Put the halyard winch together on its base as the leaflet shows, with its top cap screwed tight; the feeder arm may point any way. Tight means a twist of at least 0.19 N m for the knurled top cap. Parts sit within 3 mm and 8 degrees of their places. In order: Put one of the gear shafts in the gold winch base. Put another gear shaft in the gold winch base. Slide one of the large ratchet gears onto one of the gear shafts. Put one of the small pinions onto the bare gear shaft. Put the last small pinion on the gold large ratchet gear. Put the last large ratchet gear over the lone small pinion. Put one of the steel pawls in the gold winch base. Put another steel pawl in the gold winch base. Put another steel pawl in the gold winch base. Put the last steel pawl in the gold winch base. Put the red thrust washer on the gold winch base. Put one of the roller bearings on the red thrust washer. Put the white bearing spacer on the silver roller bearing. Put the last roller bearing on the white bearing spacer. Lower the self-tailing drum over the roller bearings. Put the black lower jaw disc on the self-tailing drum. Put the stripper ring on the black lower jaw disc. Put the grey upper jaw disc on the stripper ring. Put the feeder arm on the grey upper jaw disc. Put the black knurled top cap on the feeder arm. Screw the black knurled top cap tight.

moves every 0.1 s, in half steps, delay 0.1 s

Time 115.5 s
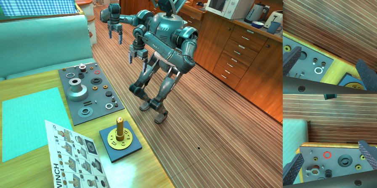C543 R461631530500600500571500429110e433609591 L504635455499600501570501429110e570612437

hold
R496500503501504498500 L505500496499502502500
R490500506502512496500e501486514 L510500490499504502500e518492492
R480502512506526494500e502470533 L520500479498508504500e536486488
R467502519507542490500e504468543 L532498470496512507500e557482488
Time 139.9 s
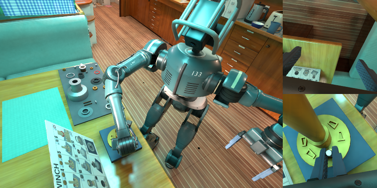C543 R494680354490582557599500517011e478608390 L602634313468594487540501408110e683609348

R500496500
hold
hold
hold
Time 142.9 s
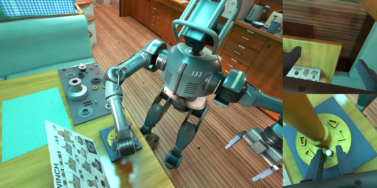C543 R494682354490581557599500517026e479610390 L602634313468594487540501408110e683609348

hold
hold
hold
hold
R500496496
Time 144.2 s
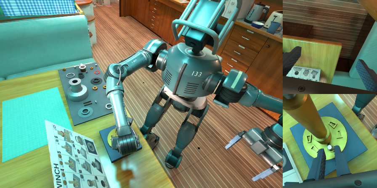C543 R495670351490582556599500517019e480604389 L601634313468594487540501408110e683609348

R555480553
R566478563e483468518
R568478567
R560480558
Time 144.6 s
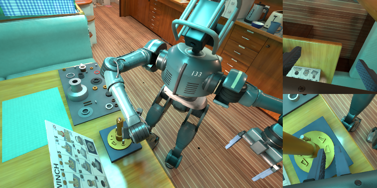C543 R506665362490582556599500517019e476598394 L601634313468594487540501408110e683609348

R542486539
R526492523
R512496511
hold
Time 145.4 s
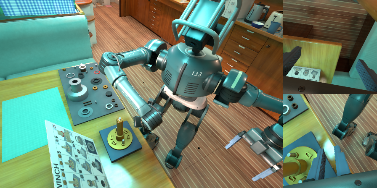C543 R515661372491582556599500516023e473594396 L602634313468594487540501408110e683609348

R418484542480530498533e421476603
R392492539478534499500e420484622
R376498531477536501500e431496626
R368504521478536502500e446506621
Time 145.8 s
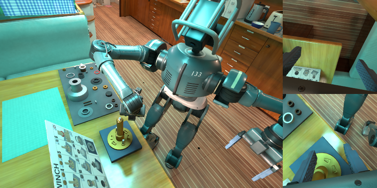C543 R499657380502589545600500496059e458590416 L601634313468594487540501408110e683609348

R365508518479536505500e460512610
R366512520478536506500e471516603
R367514528477538508500
R375516546477540513500
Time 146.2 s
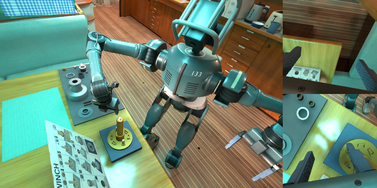C543 R470659384510596527595499469065e449593441 L602634313468594487540501408110e683609348

R387520566476542514500
R411524588477542517500
R434526608479542518500
R461526622481540517500
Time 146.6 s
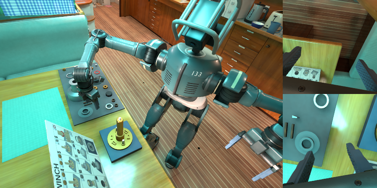C543 R446663398506600507581500441065e448600469 L601634313468594487540501408110e683609348

R479526630484538516500
R490526631486536517500
R494528633488536518500e613584632
R494532633488536518500e630584612
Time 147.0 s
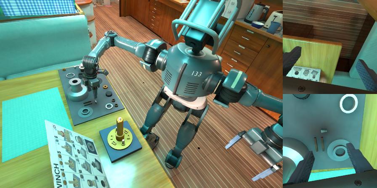C543 R440669425493600494560500420065e462614501 L601634313468594487540501408110e683609348

R487538629489536519500e637570591
R472546622493536521500e625548563
R463550605494534519500e602536539
R469548570497526514500
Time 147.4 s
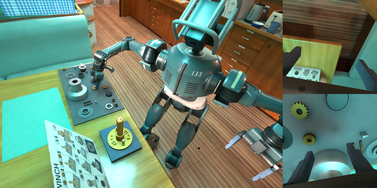C543 R437677452475596490537500407065e490629521 L602634313468594487540501408110e683609348

R481540535498514508500
R491522513500506504500
hold
hold
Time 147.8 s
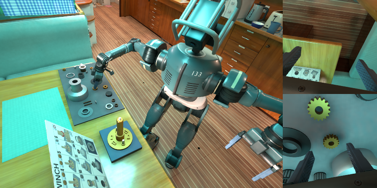C543 R432685462467594491525500403065e499632524 L601634313468594487540501408110e683609348

hold
R498506495500500500482
R498514492
R498520492
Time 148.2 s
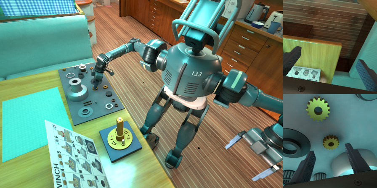C543 R432686462467594491525500403055e499632524 L602634313468594487540501408110e683609348

R498522495e495504497
R497520496e496508495
R499516497e497506496
R501510498
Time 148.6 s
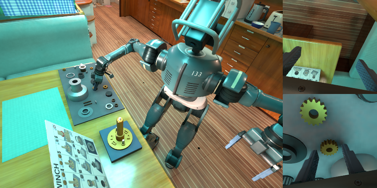C543 R431690461467594491525500403047e497633523 L601634313468594487540501408110e683609348

R500504500500500500460
R499500502500500500460
R500500500500500500460
R500500500500500500466
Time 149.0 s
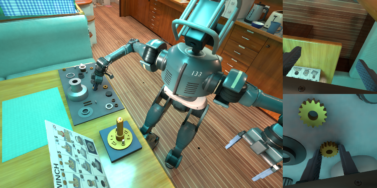C543 R431691461467594491525500403034e497633523 L601634313468594487540501408110e683609348

hold
hold
R502482496
R505462487500502500500
R515442460500508500500e470496488
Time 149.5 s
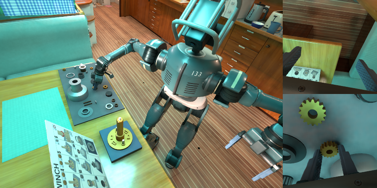C543 R431688460467594491524500403033e497633523 L601634313468594487540501408110e683609348

R521430432500514500500e443496476
R518426405500518500500e405480457
R511430392501518498500e378456436
R500434384501518498500e369432415
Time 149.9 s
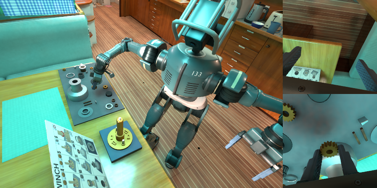C543 R435674444466594495514500401033e485630518 L602634313468594487540501408110e683609348

R491440383500520500500e379410400
R486442379498520499500
R486446376498518499500
R487448377497518501500
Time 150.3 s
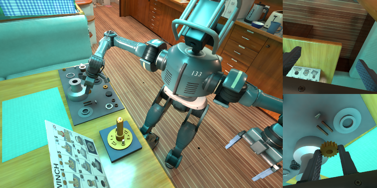C543 R433661418466594501499501400033e459612497 L601634313468594487540500408110e683609348

R493448375499520502500
R505448378500520500500
R520446379498520499500
R542446386497522501500
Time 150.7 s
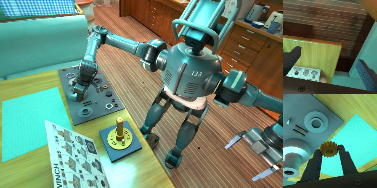C543 R433650392467594506484501401033e449595467 L601634313469594487540500408110e683609348

R564450398499522502500e518446380
R586456413499522502500e529448393
R602458426500522500500e535456403
R611464438498522499500
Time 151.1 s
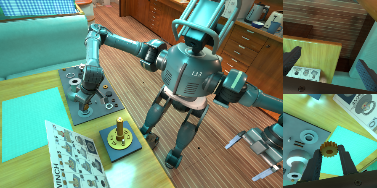C543 R449640371468594511467500406033e452583441 L602634313469594487540500408110e683609348

R618468446498522499500
R623476453500522500500
R624482452500522500500
R620494447501522498500e563484414
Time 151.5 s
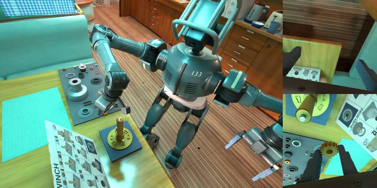C543 R475634359470594516452500412033e461577422 L601634313468594487540500408110e683609348

R610508444501524498500e569494415
R585536448498522499500
R552564462498516499500
R515596490498510499500
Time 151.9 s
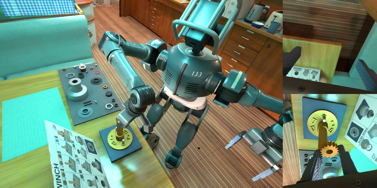C543 R496638348473594521438500421033e474576404 L602634313468594487540501408110e683609348

R492618514
R483622527
R483610527500500500500
R487582520
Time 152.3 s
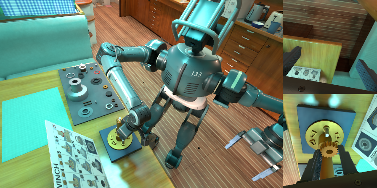C543 R495663351474594522436500423033e472587401 L601634313468594487540501408110e683609348

R491552513
R496524507
R498506504
hold
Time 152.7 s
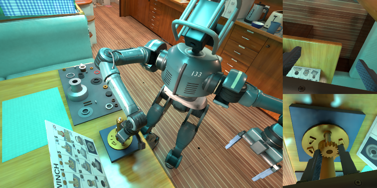C543 R493672354474594522436500423033e469593401 L601634313468594487540501408110e683609348

R500500500
hold
R500502500
R499504502
R498508504
R498510504
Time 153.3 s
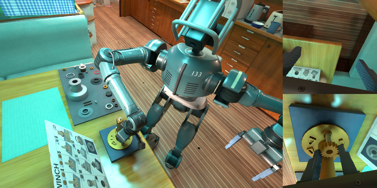C543 R493673354474594522436500423033e469593401 L602634313468594487540501408110e683609348

R499510502
R500510500
R500510500
R500510500
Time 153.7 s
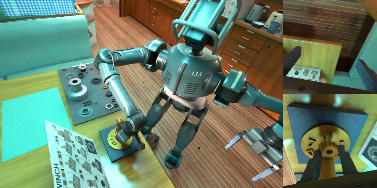C543 R493675354474594522436500423033e469595401 L602634313468594487540501408110e683609348

R500510500
R500510500
R500510500
R501512498
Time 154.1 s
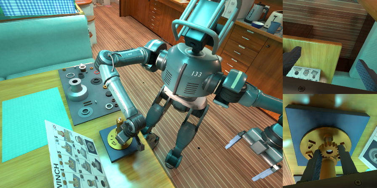C543 R493678355474594522436500423033e469596400 L602634313468594487540501408110e683609348

R501512498
R500510500
R497510501
R500510500
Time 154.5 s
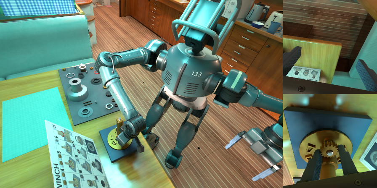C543 R493680354474594522436500423033e469597400 L602634313468594487540501408110e683609348

R500510500
R500510500
R500510500
R500508500
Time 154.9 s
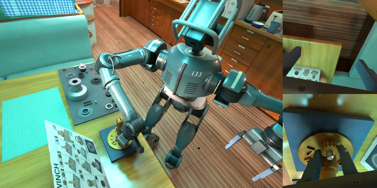C543 R493682354474594522436500423033e469599399 L602634313468594487540501408110e683609348

R500504500
R500504500
hold
R500500500
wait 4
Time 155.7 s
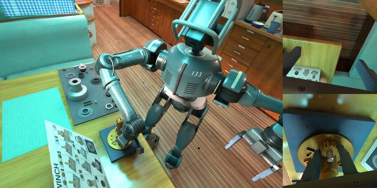C543 R493683354474594522436500423033e469599399 L602634313468594487540501408110e683609348

hold
R500500500500500500514
R501498498500500500509
R505484496
R511464492
R517440486
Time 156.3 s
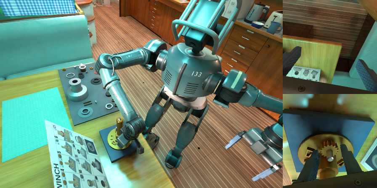C543 R493682354474594522436500423042e469599399 L601634313468594487540501408110e683609348

R521422482500500500513
R529400477
R532384474
R526382485499502497500
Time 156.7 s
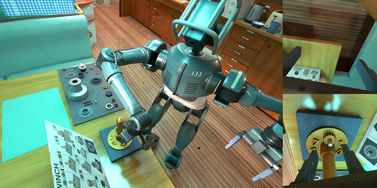C543 R498665350474594522436500423052e472591398 L601634313468594487540501408110e683609348

R511396504497506496500
R478418536493512492500
R446442566490518490500e437466591
R415466577488520489500e423484613
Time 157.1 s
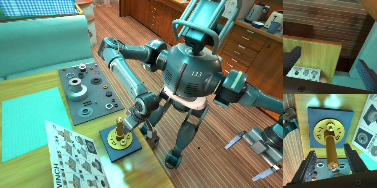C543 R499643351478595520432500426055e472581404 L602634313468594487540501408110e683609348

R396484573489520487500e426504619
R386496568491520488500
R381500563490518490500
R378504557489518492500
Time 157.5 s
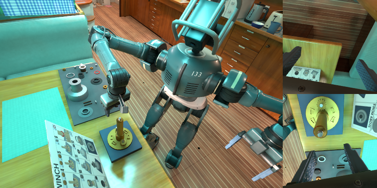C543 R478638367489598514422500437055e456580429 L601634313468594487540501408110e683609348

R377508554488518493500
R377512554489518494500
R378514557489518494500e488530580
R382514561488516493500e495526577
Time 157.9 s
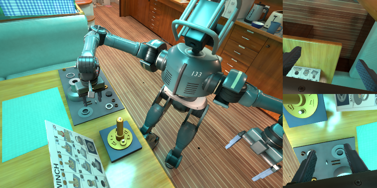C543 R452639379497600506414500448055e449589451 L602634313468594487540501408110e683609348

R384516567487518495500
R391520575487518495500
R400522582487518495500
R414524595485520494500
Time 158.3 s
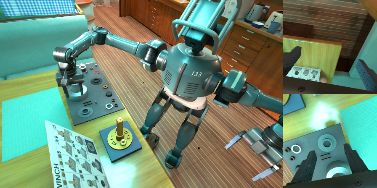C543 R427643393502600496408500460055e448596467 L601634313468594487540501408110e683609348

R428526607484522496500
R446528616484522496500
R465528622484520496500
R484530626483520498500
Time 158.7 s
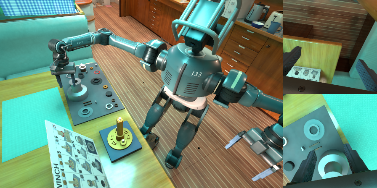C543 R411648415505598483403500475055e452605485 L601634313468594487540501408110e683609348

R497528626485518499500
R508528627488518498500e569562583
R517530628488518498500e575564575
R521532628486516497500e581564565
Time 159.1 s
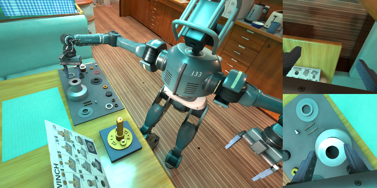C543 R410654443503596471401500489055e465617505 L602634313468594487540501408110e683609348

R524532627487516500500e580558553
R522532626487516500500e579550543
R522534626487516500500e572538535
R518536626487516500500e564530525
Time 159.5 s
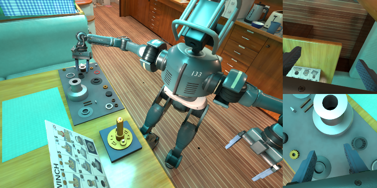C543 R414661471499592461400500502055e483630517 L602634313468594487540501408110e683609348

R513538626488518500500e552524517
R503542624487518502500e534518509
R493546621486518501500e513512500
R482550613487518502500e488504493
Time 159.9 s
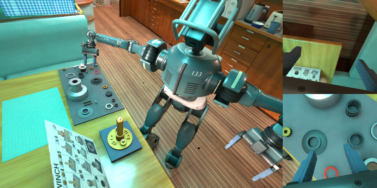C543 R417669498493587452401500515055e495636521 L602634313468594487540501408110e683609348

R473552599489516503500e466496486
R474546568492512502500
R483536536
R491518513502502501500
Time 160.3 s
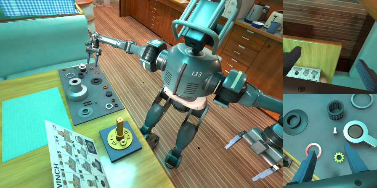C543 R413679519486582444403501526055e489636519 L601634313468594487540501408110e683609348

R495506504
hold
R498500499
R498502499500500500482
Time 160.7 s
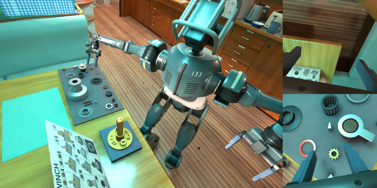C543 R412682521485582445404500527055e487635518 L602634313468594487540501408110e683609348

R498510499
R496518500
R496528500
R494532499
